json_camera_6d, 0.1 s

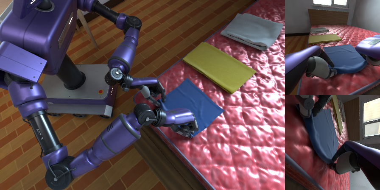R 258 226 898, 48 78 40, 78 -59 20, 0, tips 27 83 214, 27 110 218, 11 76 124, -17 71 111, -37 69 100. L 103 49 1018, 46 78 42, -79 58 -20, 0, tips 28 -74 218, 27 -118 220, 11 -76 130, -17 -70 115, -37 -68 104. Camera 1363, -13 -49 -86
{"right": {"position": [0.258, 0.226, 0.898], "rotation": [-0.389, -0.216, 0.896, 0.784, -0.588, 0.199], "gripper": 0.000, "thumb": [0.027, 0.083, 0.214], "index": [0.027, 0.110, 0.218], "middle": [0.011, 0.076, 0.124], "ring": [-0.017, 0.071, 0.111], "little": [-0.037, 0.069, 0.100]}, "left": {"position": [0.103, 0.049, 1.018], "rotation": [0.404, 0.241, -0.883, -0.790, 0.578, -0.204], "gripper": 0.000, "thumb": [0.028, -0.074, 0.218], "index": [0.027, -0.118, 0.220], "middle": [0.011, -0.076, 0.130], "ring": [-0.017, -0.070, 0.115], "little": [-0.037, -0.068, 0.104]}}

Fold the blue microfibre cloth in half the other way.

{"right": {"position": [0.258, 0.229, 0.901], "rotation": [-0.397, -0.216, 0.892, 0.786, -0.582, 0.209], "gripper": 0.000, "thumb": [0.029, 0.103, 0.206], "index": [0.031, 0.086, 0.210], "middle": [0.011, 0.076, 0.118], "ring": [-0.017, 0.071, 0.106], "little": [-0.036, 0.070, 0.096]}, "left": {"position": [0.105, 0.051, 1.021], "rotation": [0.407, 0.242, -0.881, -0.790, 0.577, -0.207], "gripper": 0.000, "thumb": [0.027, -0.078, 0.216], "index": [0.027, -0.112, 0.219], "middle": [0.011, -0.077, 0.130], "ring": [-0.017, -0.070, 0.115], "little": [-0.037, -0.068, 0.104]}}
